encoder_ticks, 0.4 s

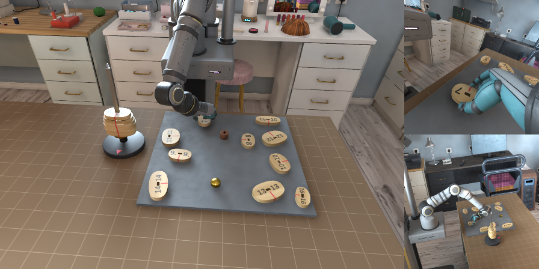R joints -16 61 -23 82 51 86 -116, 407 86 33, -50 -7 -86, -14 99 0, 25, tips 13 13 104, 13 64 105, 5 37 59. Torso joints 515. Base. Camera 1157 118 549, -79 -4 -62, -6 100 1
1870,2745,1787,2976,2631,3026,727,25,13,13,104,13,64,105,5,37,59,515,0,0,2048

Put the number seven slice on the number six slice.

1918,2591,1709,3049,2687,3074,852,10,14,29,101,15,48,102,5,37,56,515,0,0,2048
